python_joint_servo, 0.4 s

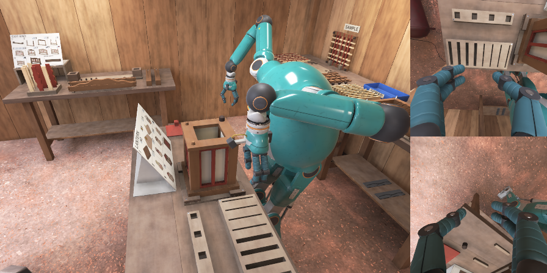R joints 58 142 -96 140 93 -37 -127, 142 -486 90, 0 0 -100, -72 69 0, 45, tips 0 -31 145, 12 31 147, -12 31 146. L joints 128 113 -99 113 -71 98 -63, 352 440 291, -1 0 -100, 1 -100 0, 49, tips 0 34 145, 12 -33 146, -12 -32 146. Torso joints 456. Base. Camera 599 964 766, -17 -83 -53, -98 20 -1
right.servo_j([1.020, 2.474, -1.668, 2.449, 1.632, -0.652, -2.219])
right.gripper.move(0.045)
right.move_thumb(0.000, -0.031, 0.145)
right.move_index(0.012, 0.031, 0.147)
right.move_middle(-0.012, 0.031, 0.146)
left.servo_j([2.234, 1.964, -1.731, 1.979, -1.233, 1.702, -1.105])
left.gripper.move(0.049)
left.move_thumb(0.000, 0.034, 0.145)
left.move_index(0.012, -0.033, 0.146)
left.move_middle(-0.012, -0.032, 0.146)
torso.move(0.456)
base.move(0.000, 0.000, 0.000)

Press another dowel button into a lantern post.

right.servo_j([1.019, 2.470, -1.667, 2.446, 1.632, -0.654, -2.218])
right.move_thumb(0.000, -0.032, 0.145)
right.move_index(0.012, 0.030, 0.147)
left.servo_j([2.234, 1.963, -1.730, 1.979, -1.233, 1.702, -1.104])
left.move_index(0.012, -0.032, 0.146)
left.move_middle(-0.012, -0.033, 0.146)
base.move(0.001, -0.001, 0.015)
